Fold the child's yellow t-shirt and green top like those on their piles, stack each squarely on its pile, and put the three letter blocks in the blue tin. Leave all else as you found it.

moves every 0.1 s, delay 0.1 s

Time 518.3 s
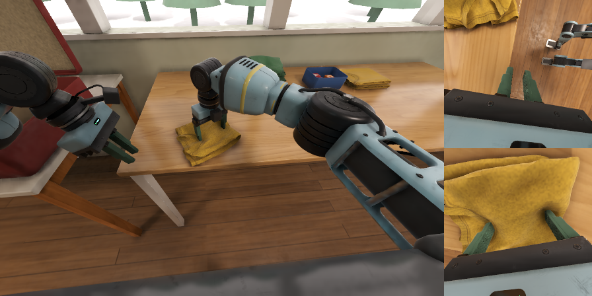C549 R489599354500600500576500564098e549544304 L443577310534594502508500400020e369546258 E495550

R500500502500486500500
R500500502500487500500
R500501501500487500497
R500500501500487500500
R500500501500487500500
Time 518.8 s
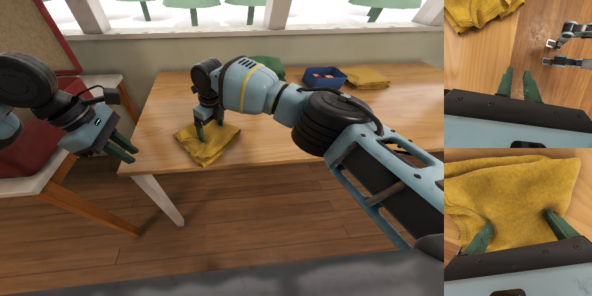C549 R489599355500600500557500582098e548544304 L443577310534594502508500400020e369546258 E495550

R500500500500488500500
R500500500500488500500
R500500500500488500500
R500501500500488500503
R500501499500489500500
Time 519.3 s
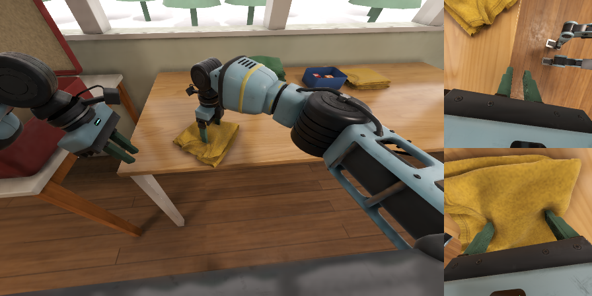C549 R489599355500600500537500593098e548544304 L443577310534594502508500400020e369546258 E495550

R500500499500489500500
R500500499500488500497
R500500499500489500500e502497500
R501500499500489500500
R501500500501489500500
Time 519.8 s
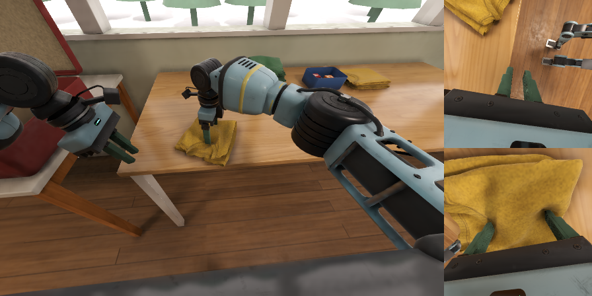C549 R489599354500600500518500598098e549544304 L443577310534594502508500400020e369546258 E495550

R500500499500489500500
R500500498500489500500
R500500498500489500503
R500501498500490500500
R500501499500494500500
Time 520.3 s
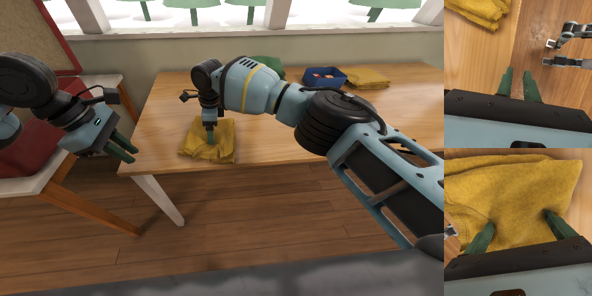C549 R490599353500600500495500600101e550544304 L443577310534594502508500400020e369546258 E495550

R500500500500498500497
hold
hold
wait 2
R500501499500498500500
R500501498500496500503
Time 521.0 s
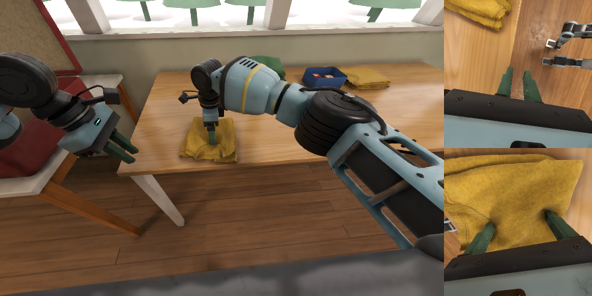C549 R490599353500600500491500600098e550544304 L443577310534594502508500400020e369546258 E495550

R500501498500496500500
R500500499500495500497
R500501498500494500500
R500501498500495500500
R501501498500495500500
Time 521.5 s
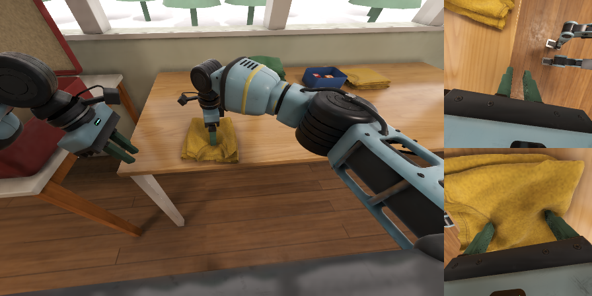C549 R489599352500600500482500598098e551544304 L443577310534594502508500400020e369546258 E495550

R501500498500495500500
R500501498500495500500
R499501498500496500500
R500501499500498500503
hold
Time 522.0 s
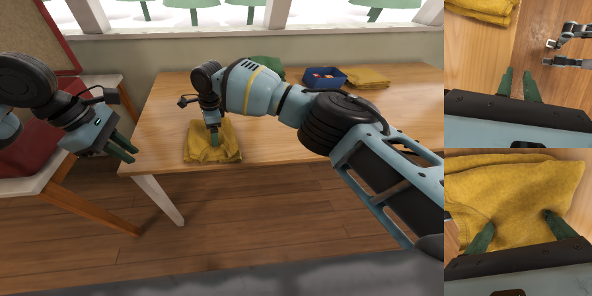C549 R489599351500600500474500597098e552544304 L443577310534594502508500400020e369546258 E495550

hold
R500500500500500500497
hold
hold
hold
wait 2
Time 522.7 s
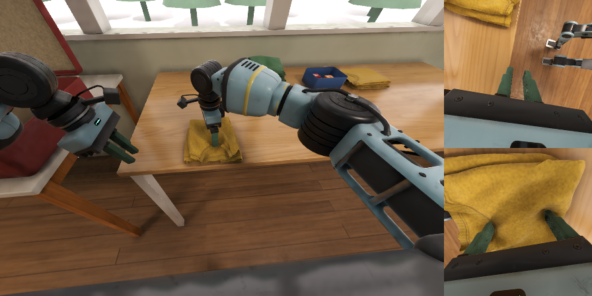C549 R490599351500600500474500597098e552544305 L443577310534594502508500400020e369546258 E495550

R500501501500500500503
hold
hold
R500500500500500499497
hold
hold
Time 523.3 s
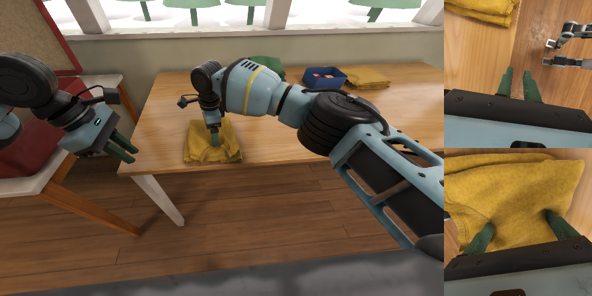C549 R490599351500600500474500597098e551544304 L443577310534594502508500400020e369546258 E495550

hold
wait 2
R500501500500500501503 B498500500
B497500500
R500500499500500500497
hold
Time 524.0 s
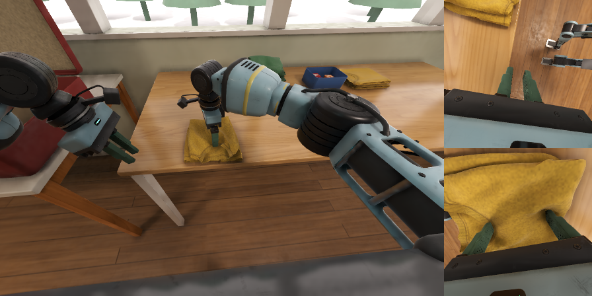C549 R490599352500600500474500597101e552544305 L443577310534594502508500400020e369546258 E495550

hold
B499500500
B498500500
B497500500
B497500500
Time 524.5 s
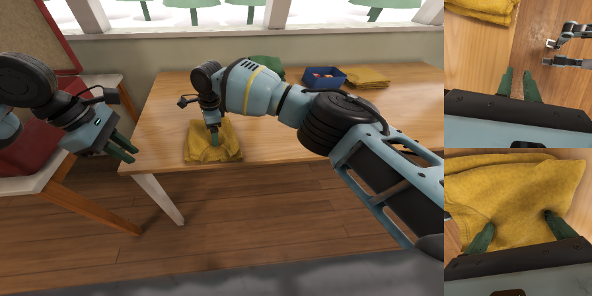C549 R490599351500600500474500597097e552544304 L443577310534594502508500400020e369546258 E495550

R500501500500500500503 B497500500
B497500500
R500500500 B496500500
R500500500500500500497 B495500500
B495500500
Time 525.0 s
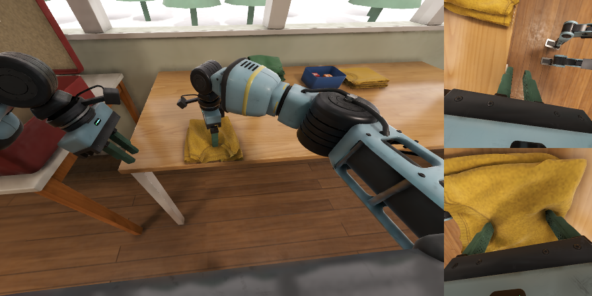C549 R490599351500600500474500597100e552544304 L443577310534594502508500400020e369546257 E495550

B496500500
B496500500
B495500500
B494500500
R500500499500500500503 B494500500
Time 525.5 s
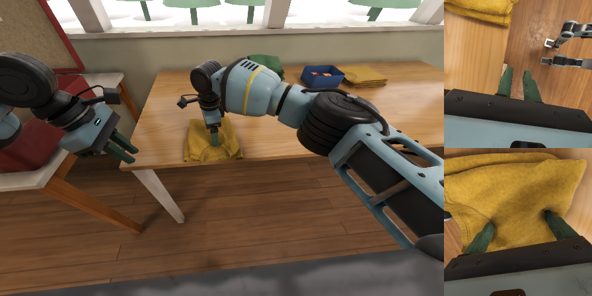C549 R490599351500600500474500597097e552544304 L443577310534594502508500400020e369546257 E495550

B495500500
B495500500
B495500500
B495500500
B495500501
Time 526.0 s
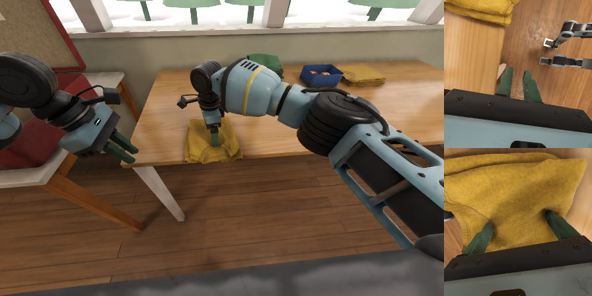C549 R490599351500600500474500597100e552544304 L443577310534594502508500400020e369546257 E495550

B495500501
B495500500
B496500499
B496500500
B496500500
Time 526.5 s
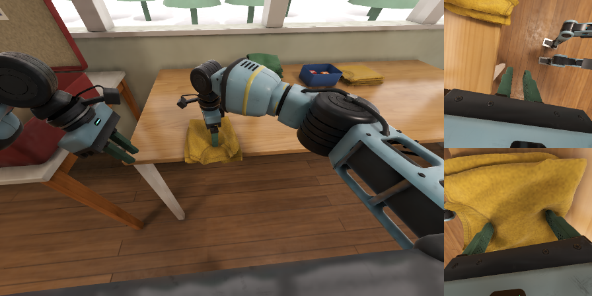C549 R490599351500600500474500597100e551544304 L443577310534594502508500400020e369546257 E495550

B496500500
B497500500
B498500500
R500501501500500500497 B498500500
hold
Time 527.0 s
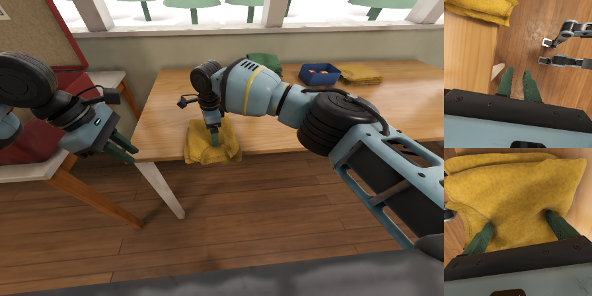C549 R490599351500600500474500597100e552544305 L443577310534594502508500400020e369546258 E495550

B499500500
R500500500
hold
hold
R500500500500500500503
hold
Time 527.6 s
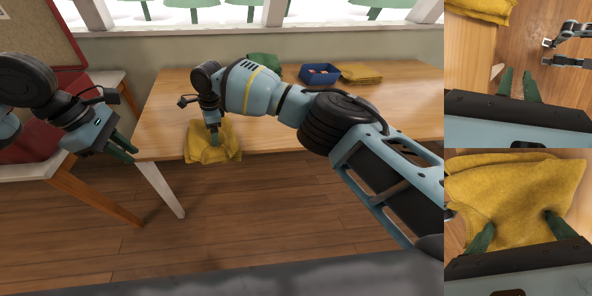C549 R490599352500600500474500597099e551544304 L443577310534594502508500400020e369546258 E495550

hold
hold
hold
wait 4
R500493500501501500500
R500485500502502500500
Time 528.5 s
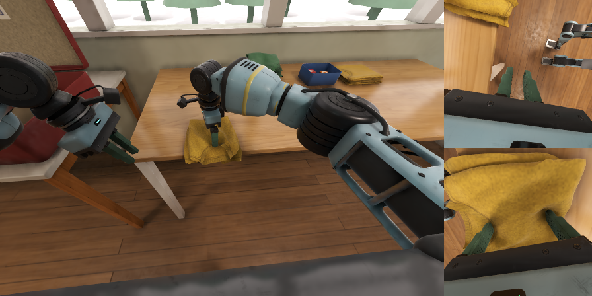C549 R490599351500600500474500597100e551544304 L443577310534594502508500400020e369546258 E495550

R501479500503503501497
R501478500503504501500
R500479500503503500500
R500482500503502500500
R500490500
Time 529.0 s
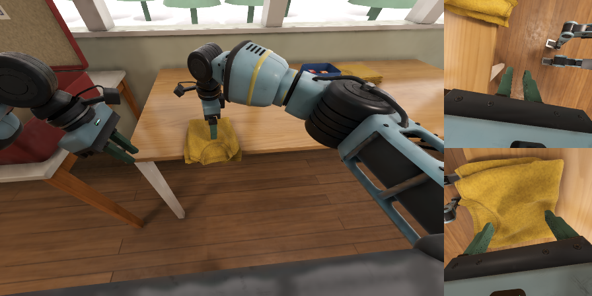C549 R490587351499600507480493598097e555538305 L443577310534594502508500400020e369546258 E495550

R500497500500501500500
hold
R500500500500500500503
hold
B499500500
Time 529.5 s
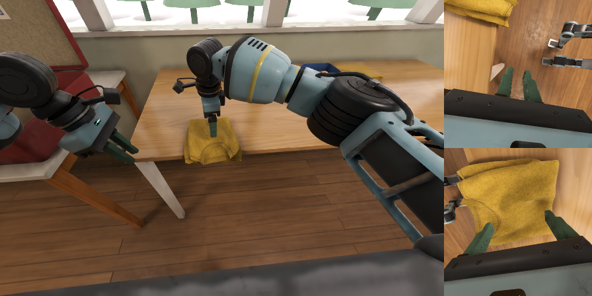C549 R490586351499600507481493598100e555538305 L443577310534594502508500400020e369546258 E495550

B490498500
B476494501
B464490501
B461489501
B467492500
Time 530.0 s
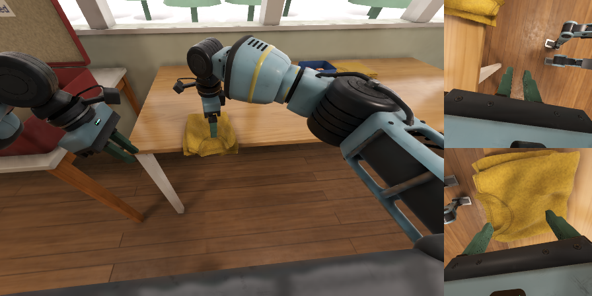C549 R490586352499600507481493598100e554538306 L443577310534594502507500400020e369546258 E495550

B483496500
hold
hold
hold
hold
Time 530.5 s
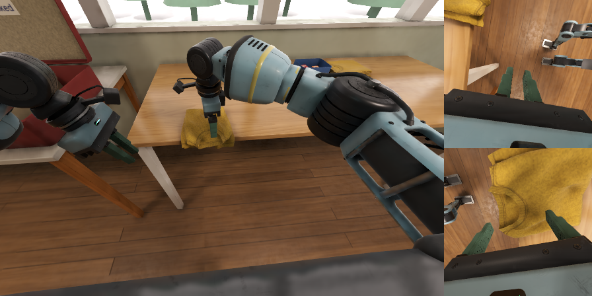C550 R490587351499600507481493598100e555538305 L443577310534594502508499400020e369546257 E495550

hold
hold
hold
hold
R503495496505501502500 L505500504505499504507
